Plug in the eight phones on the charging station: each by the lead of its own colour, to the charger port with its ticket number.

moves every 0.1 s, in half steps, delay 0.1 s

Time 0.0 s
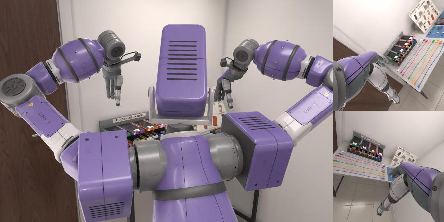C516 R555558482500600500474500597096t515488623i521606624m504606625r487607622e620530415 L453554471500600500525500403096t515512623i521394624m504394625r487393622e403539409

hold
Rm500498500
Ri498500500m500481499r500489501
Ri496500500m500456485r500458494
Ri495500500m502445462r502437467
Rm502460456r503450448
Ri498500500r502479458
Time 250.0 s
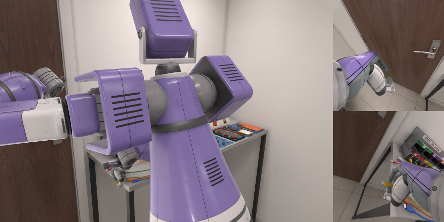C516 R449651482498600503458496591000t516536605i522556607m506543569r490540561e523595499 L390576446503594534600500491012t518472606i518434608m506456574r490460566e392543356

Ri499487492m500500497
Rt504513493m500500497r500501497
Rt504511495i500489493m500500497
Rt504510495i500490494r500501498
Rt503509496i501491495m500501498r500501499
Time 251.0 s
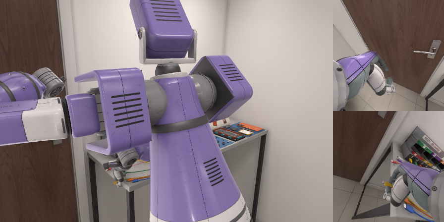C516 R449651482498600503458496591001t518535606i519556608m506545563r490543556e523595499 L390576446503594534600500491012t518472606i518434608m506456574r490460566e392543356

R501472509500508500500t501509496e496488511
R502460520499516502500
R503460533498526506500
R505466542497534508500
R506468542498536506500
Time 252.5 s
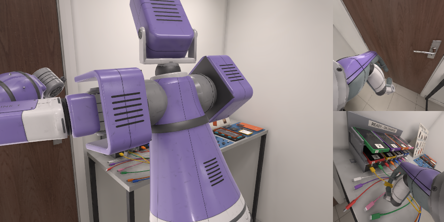C516 R459632520485599508544499590001t518535606i520556607m506545563r490543555e529591504 L390576446503594534600500491012t518472606i518434608m506456574r490460566e392543356

R536500580502536505500e520486515
R534502579502536505500
R530506578504534508500
R523512574504532506500
R514516558503526503500
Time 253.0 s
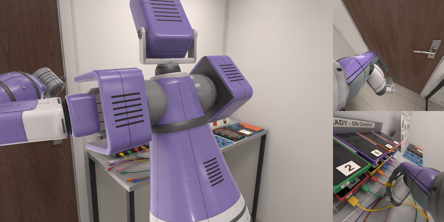C516 R468633542484598515570501571001t518535606i520556607m506545563r490543555e532588507 L390576446503594534600500491012t518472606i518434608m506456574r490460566e392543356

R506514544501520503500
R501510528501512503500
hold
hold
hold
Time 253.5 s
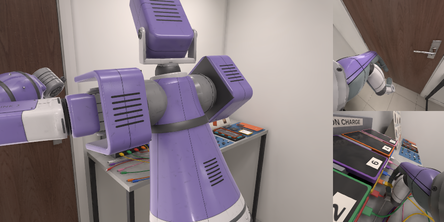C516 R469635548484597517577501564001t518535606i520556607m506545563r490543555e530588507 L390576446503594534600500491012t518472606i518434608m506456574r490460566e392543356

hold
R502500501
hold
hold
R494500506498496499500
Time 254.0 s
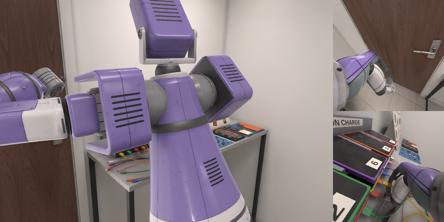C516 R469635548484597517577501564001t518535606i520556607m506545563r490543555e530588507 L390576446503594534600500491012t518472606i518434608m506456574r490460566e392544356

R487500514497494497500
R487498514
R490498509500502500500
R494500506500506500500
R495500507500506500500
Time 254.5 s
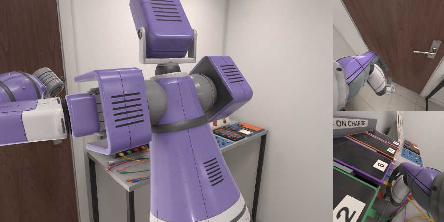C516 R467635551485598516576501565001t518535606i520556607m506545563r490543555e527587507 L390576446503594534600500491012t518472606i518434608m506456574r490460566e392544356

R496498505500504500500
hold
hold
R500498500500496500500
R504498495500490500500
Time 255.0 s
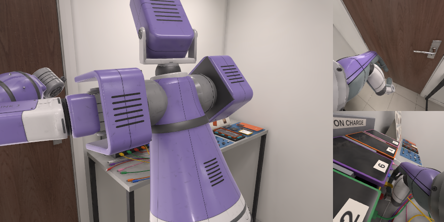C516 R467635551486598516578501563001t517535606i519556607m506545563r490543555e526587507 L390576446503594534600500491012t518472606i518434608m506456574r490460566e392543356

R507500492
R510502491e515498505
hold
hold
hold
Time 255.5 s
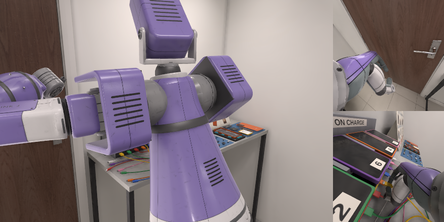C516 R468635550485598515575501566001t518535606i520556607m506545563r490543555e529587508 L390576446503594534600500491012t518472606i518434608m506456574r490460566e392544356

hold
R499500502497502497500
R499498504492506493500
R497498503492506493500
R495498502493504495500
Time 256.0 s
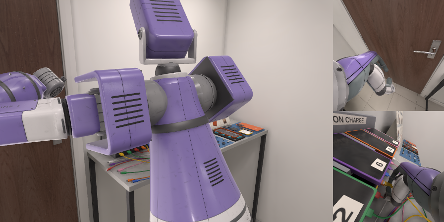C516 R468635550489599512577501564001t518535606i520556607m506545563r490543555e526586508 L390576446503594534600500491012t518472606i518434608m506456574r490460566e392544356

R497500503497504497500
R495500507498504499500
R493500508500506500500
R494498506500508500500
hold
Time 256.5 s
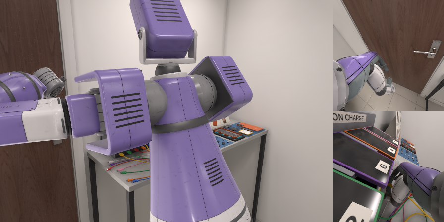C516 R467635551491599510580501560001t517535606i519556607m506545563r490543555e522585507 L390576446503594534600500491012t518472606i518434608m506456574r490460566e392544356

R497500503
hold
hold
Rt504509496
Rt504511495i501490494
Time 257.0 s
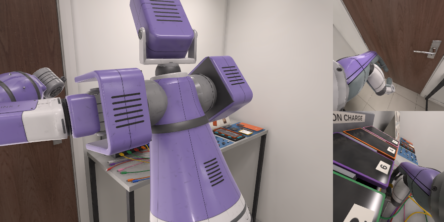C516 R467635551491599510581501559001t517535606i519556607m506545563r490543555e522585507 L390576446503594534600500491012t518472606i518434608m506456574r490460566e392544356

R496500505502502501500t504516491i502485490
R494500506502506501500i503485490
R493500508500508500500t504518490i504484490
R492500510500508500500t504517491
R490498509500506500500
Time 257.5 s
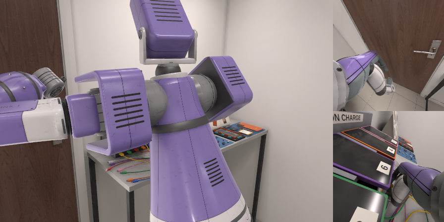C516 R466635552492599511584501554000t516536605i519556607m506545563r490543555e519585507 L390576446503594534600500491012t518472606i518434608m506456574r490460566e392544356

R490498511499506502500
R490498511499506502500
R490498511
R490498509502502501500
R491498507
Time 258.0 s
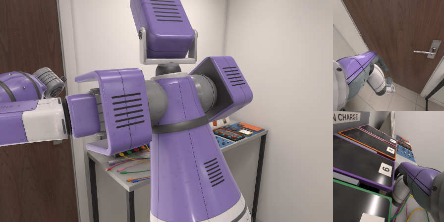C516 R466635553492599512586501551000t515536605i519556607m506545563r490543555e517584506 L390576446503594534600500491012t518472606i518434608m506456574r490460566e392544356

R492498506500500500500
hold
hold
R491498507500502500500t508517491
R490498509
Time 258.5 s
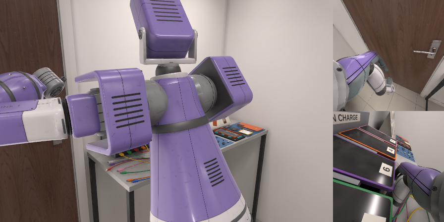C516 R466635553492599511587501550000t515536605i519556607m506545563r490543555e516584506 L390576446503594534600500491012t518472606i518434608m506456574r490460566e392544356

R490498509500502500500
hold
hold
R496498505499494502500t506513494i503487493
R499496502499486502500t502505498i501495498
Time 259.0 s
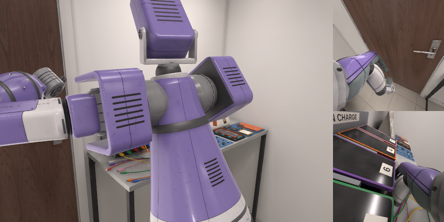C516 R466635553491599512585502552000t516536606i518556608m506545563r490543555e517584506 L390576446503594534600500491012t518472606i518434608m506456574r490460566e392544356

R503498499498484499500t499500500i500500499
R503498497499486497500t499499499i500501499
Rt500498499i500501499
R501500496500496500500i500502500
Rt500495500i499505500m500500502r500499502
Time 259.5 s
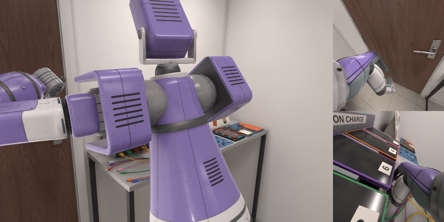C516 R466635552491599511581501559004t516533605i518559608m506545563r490543555e521585507 L390576446503594534600500491012t518472606i518434608m506456574r490460566e392544356

Rt501495501i499506500m500499506r500499505
Rt501497501i499504500r500497506
Rt501500500i500501500m500500506r500498506
R503488497t501501500m500500506r500499505
R508468488500496500500r500500504
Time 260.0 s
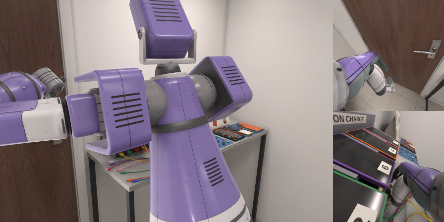C516 R466634552491599510580501559010t517529606i518564608m507544571r490540563e521585507 L390577446503594534600500491012t518472606i518434608m506456574r490460566e392544356

R510460476502488501500
R514470460501474503500e549498511
R513482450501466503500
R509490444501462503500
R505498438499462502500
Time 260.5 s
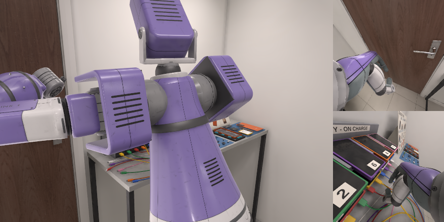C516 R469627541486599510564501577009t517530606i518564608m507544574r490540566e534585509 L390576446503594534600500491012t518472606i518434608m506456574r490460566e392543356

R502500433499464502500
R501504429499464502500
R501506424499462502500
R498506425499462504500e528502497
R496506425501462504500e524500498
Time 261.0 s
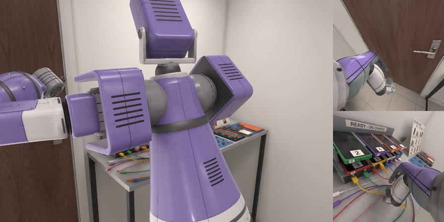C516 R469628521481598504533502594009t517530606i518564608m507544574r490540566e543588507 L390576446503594534600500491012t518472606i518434608m506456574r490460566e392543356

R498508425501464503500
R498508425499464502500
R496508427499464504500
R498508425499462504500
R498510427499462502500
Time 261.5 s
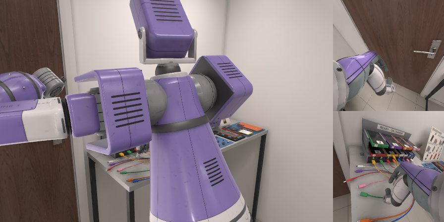C516 R468630498478598497494502600009t517530606i518564608m507544574r490540566e548590505 L390576446503594534600500491012t518472606i518434608m506456574r490460566e392543356

R494518430499462502500e506504496
R489530441499464504500e506504496
R485546452499466504500e509508493
R484552467499472502500e507508492
R485544482499480502500e504506495
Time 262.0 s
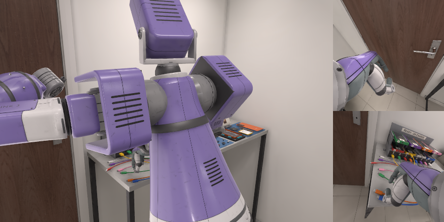C516 R465639485478597491467502594009t517530606i518564608m507544574r490540566e549592503 L390576446503594534600500491012t518472606i518434608m506456574r490460566e392543356

R491530490499488502500
hold
R500502500
hold
hold
R498500499
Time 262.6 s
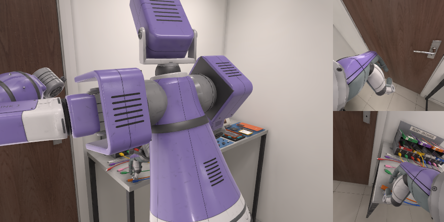C516 R464643484478597489462502592009t517530606i518564608m507544574r490540566e550592503 L390576446503594534600500491012t518472606i518434608m506456574r490460566e392544356

R494504498
R491506497500498500500
R491506497
R491506497500500500500
R491506497
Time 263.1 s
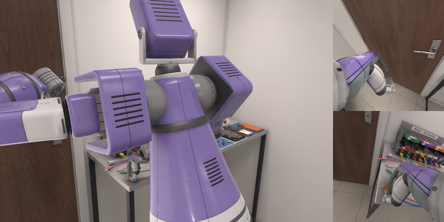C516 R461644483478597489461502592009t517530606i518564608m507544574r490540566e548593502 L390576446503594534600500491012t518472606i518434608m506456574r490460566e392544356

R491506497
R491506497
R492506497
R496508499
R499508497
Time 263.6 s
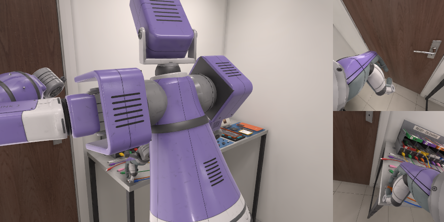C516 R459646482478597489461502592009t517530606i518564608m507544574r490540566e546595501 L390576446503594534600500491012t518472606i518434608m506456574r490460566e392544356

R501508498
R500506500
R501506503
R500506500
R500504500
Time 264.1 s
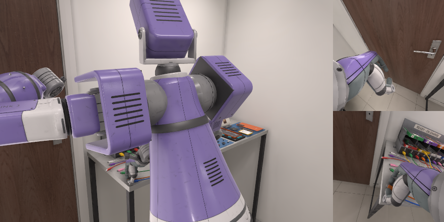C516 R459648482478597489461502592009t517530606i518564608m507544574r490540566e546595500 L390576446503594534600500491012t518472606i518434608m506456574r490460566e392544356

R500504500
R500506500
R500500500
hold
R500500500
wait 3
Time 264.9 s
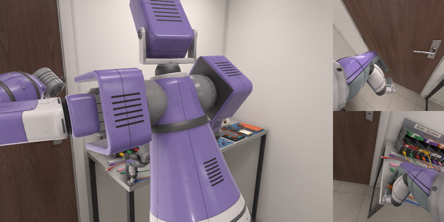C516 R459648482478597489461502592009t517530606i518564608m507544574r490540566e546595500 L390576446503594534600500491012t518472606i518434608m506456574r490460566e392544356

R504502499i499500501
R506504500
R506504500
R504504499501502498500
hold
hold
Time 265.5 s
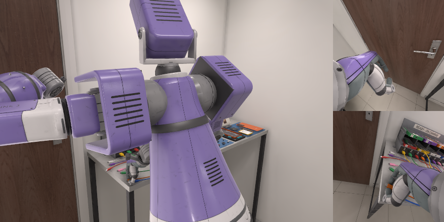C516 R460648482478597490462501592009t517530606i518564608m507544574r490540566e547596500 L390576446503594534600500491012t518472606i518434608m506456574r490460566e392544356

R500504500498500499500t500503500i500498500
Rt500505500i501495500
hold
Ri500495500
Ri500496500
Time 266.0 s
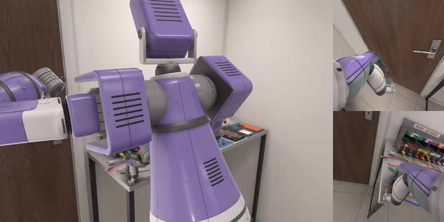C516 R460648482478597489462502592002t518534606i518559607m507544574r490540566e547595500 L390576446503594534600500491012t518472606i518434608m506456574r490460566e392544356

Rt500498500i500499500
Rt500500499i500498499m500500499r500500499
Rt501503498i501496498m500500497r500500497
Rt501505498i501496498
Ri501495498m500500497r500500497
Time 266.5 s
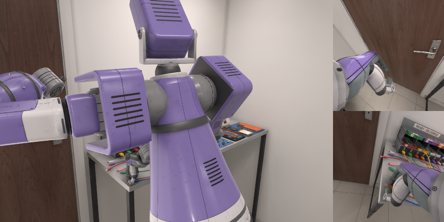C516 R460648482478597489462502592002t518534605i519558607m507544571r490540563e547595500 L390576446503594534600500491012t518472606i518434608m506456574r490460566e392544356

Rt500505498m500500497r500500497
Ri501494498m500500497
Rm500500497r500500497
R498502499m500500497r500501497
R487500502500508500500
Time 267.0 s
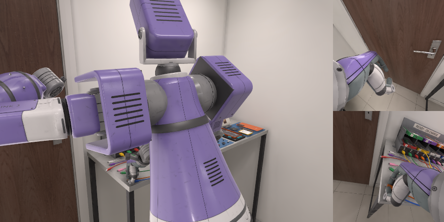C516 R460648482478597489462502593001t518534606i519557607m507544566r490541558e547595500 L390576446503594534600500491012t518472606i518434608m506456574r490460566e392544356

R475496506500516500500t500506498m500500497r500501498
R463496510500520500500t500505498i500495498r500501498
R460500512500522500500t500503499i500497499m500501498r500501499
R467502510500520500500t500502499i500498499m500501500r500501500
R477502507500514500500m500500502r500500502
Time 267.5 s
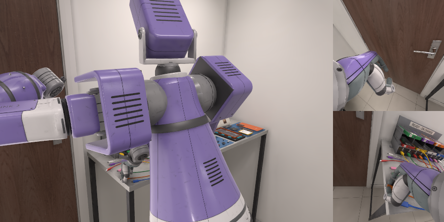C516 R452648485477597493478502598002t518534606i518557608m507545563r490542557e537600496 L390576446503594534600500491012t518472606i518434608m506456574r490460566e392544356

R488500504
R496500501500502500500m500500502
hold
hold
Rt500501500r500500501
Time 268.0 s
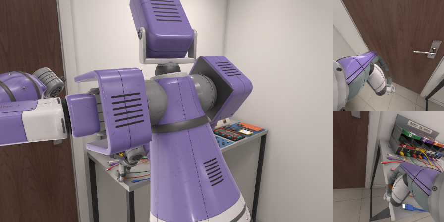C516 R450648485477597493481502598002t518534606i518558608m507544566r490542558e535600496 L390576446503594534600500491012t518472606i518434608m506456574r490460566e392544356

Ri500499500r500500501
Rt500499500i500501500r500500499
Rt500499500i500502500r500500499
Rt500498500i500502500
Rt500497500i500503500
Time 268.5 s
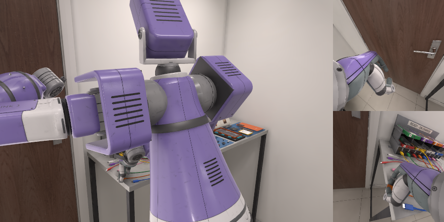C516 R450648485477597493481502598004t518533606i518559608m507545566r490542558e535600495 L390576446503594534600500491012t518472606i518434608m506456574r490460566e392544356

hold
Rt500499500
hold
hold
R508484501
R519470500500496500500e513486517
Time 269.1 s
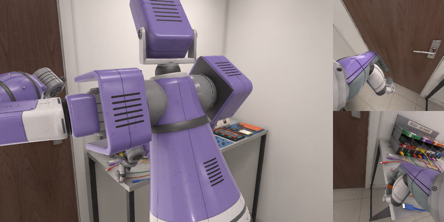C516 R451647485477597493481502598007t518531606i518562608m507545566r490542558e535600496 L390577446503594534600500491012t518472606i518434608m506456574r490460566e392544356

R544476496500488500500i499501500m500499503r500499503e540478524
R566490493500482500500m500499505r500499505
R577496493500478500500m500500506r500499506
R572500493500480500500m500500505
R555500494500486500500m500500502r500500503
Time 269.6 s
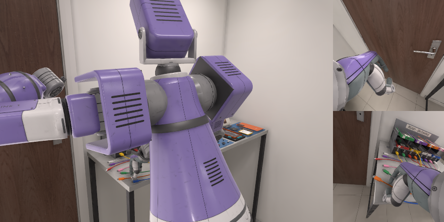C516 R468643483478597490465502594008t518531606i518563608m507544573r490541564e552593501 L390576446503594534600500491012t518472606i518434608m506456574r490460566e392543356

R540500495500490500500m500500502
R520500498500494500500
hold
R500500500
hold
R496502499
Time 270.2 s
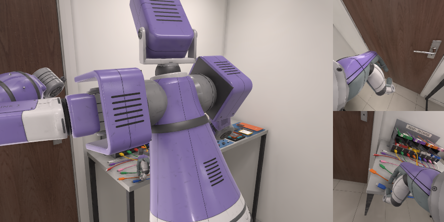C516 R472643483478597489461502592008t518531606i518563608m507544574r490541566e559591502 L390576446503594534600500491012t518472606i518434608m506456574r490460566e392544356

R486512497
R477520494501504498500
R480524495e474514495
R490522499
R498514499
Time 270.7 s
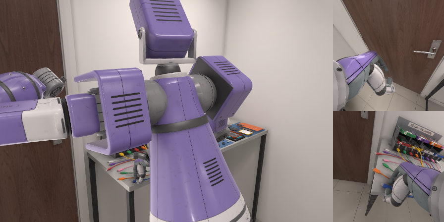C516 R468648482479597490463502593008t518531606i518563608m507544574r490541566e554594500 L390576446503594534600500491012t518472606i518434608m506456574r490460566e392544356

hold
R501504498
R501504498498500499500
Rt500503500i500498500
Rt500505500i501495500
hold
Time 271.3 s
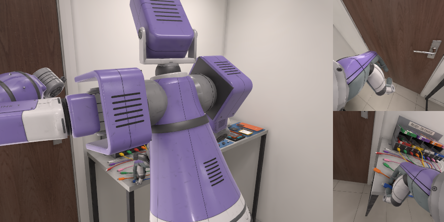C516 R468648482478597490463501593005t518533606i518561608m507544574r490541566e554594500 L390577446503594534600500491012t518472606i518434608m506456574r490460566e392544356

Ri501495500
Rt500498500i499500500
Rt500501499i500497499m500500499r500500499
Rt501504497i501494497m500500497r500500497
Rt501507497i502492497
Rm500500497r500500497
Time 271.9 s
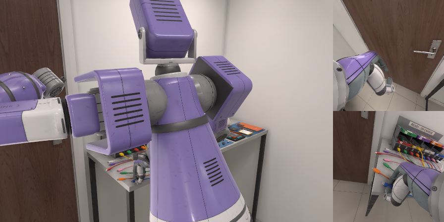C516 R468648482478597490463501593001t518535605i518558607m507544572r490541564e554594500 L390577446503594534600500491012t518472606i518434608m506456574r490460566e392544356

Rm500500497r500500497
Rt500507497i500493497m500500497
Rm500500497r500500497
Ri501492496m500500497
Rm500500497r500501497
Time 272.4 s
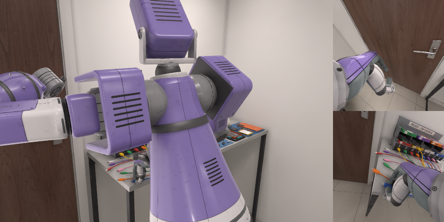C516 R468648482478597490463501593001t518535606i518558608m507544567r490541559e554594500 L390576446503594534600500491012t518472606i518434608m506456574r490460566e392543356

R501502498498498499500
R498492495500490500500m500500497r500501498
R495482490500480500500
R491482489500470500500t501506497i501493497m500501498r500501499
R491492489500464500500t500504498i500495498
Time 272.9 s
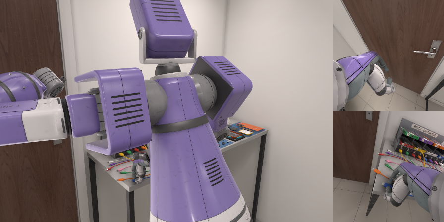C516 R467645480480597487451501587001t518535606i519558608m507544563r490542556e555592502 L390576446503594534600500491012t518472606i518434608m506456574r490460566e392544356

R491498489498462499500t500503499i500496498m500501500
R492500487498464499500m500500501r500500501
R491498489500464500500m500500502e500474519
R491498489500464500500e497474520
R491500489500464500500e498476518
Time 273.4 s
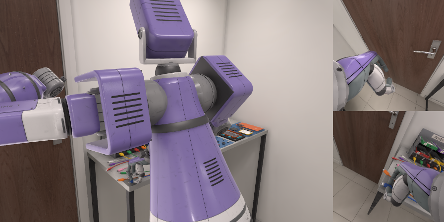C516 R465645477485597482426502568002t518535606i518558608m507545564r490543557e555585507 L390576446503594534600500491012t518472606i518434608m506456574r490460566e392543356

R492500487500462500500
R489498488500464500500
R489500488498464499500
R491500489498466499500r500499501
R494502487500470500500
